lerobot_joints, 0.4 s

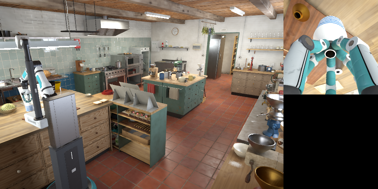R joints 3 27 95 0 57 7, 622 -29 285, 1 0 -100, 99 -17 1, 18, tips 0 -17 146, 15 -5 146, 10 13 146, -10 14 146, -17 -5 146. Torso joints 860. Base. Camera -1592 877 975, 54 -79 -30, -83 -56 0
{"j1.pos": 3.0, "j2.pos": 27.3, "j3.pos": 95.2, "j4.pos": -0.2, "j5.pos": 56.9, "j6.pos": 6.9, "grip.pos": 11, "thumb_x.pos": 0.0, "thumb_y.pos": -17.1, "thumb_z.pos": 146.2, "index_x.pos": 15.5, "index_y.pos": -4.9, "index_z.pos": 146.1, "middle_x.pos": 9.8, "middle_y.pos": 12.7, "middle_z.pos": 146.0, "ring_x.pos": -9.8, "ring_y.pos": 14.2, "ring_z.pos": 145.9, "little_x.pos": -16.7, "little_y.pos": -5.1, "little_z.pos": 146.1, "t1.pos": 859.7, "forward.pos": 0.0, "left.pos": 0.0, "turn_left.pos": 0.0}

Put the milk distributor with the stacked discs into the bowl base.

{"j1.pos": 1.3, "j2.pos": 11.7, "j3.pos": 109.9, "j4.pos": 0.2, "j5.pos": 58.3, "j6.pos": 28.1, "grip.pos": 2, "thumb_x.pos": 0.0, "thumb_y.pos": -1.9, "thumb_z.pos": 137.7, "index_x.pos": -5.4, "index_y.pos": -0.4, "index_z.pos": 133.1, "middle_x.pos": -2.8, "middle_y.pos": -5.2, "middle_z.pos": 132.2, "ring_x.pos": 1.4, "ring_y.pos": -3.9, "ring_z.pos": 133.7, "little_x.pos": 3.4, "little_y.pos": 3.4, "little_z.pos": 133.1, "t1.pos": 859.8, "forward.pos": 0.0, "left.pos": 0.0, "turn_left.pos": 0.0}
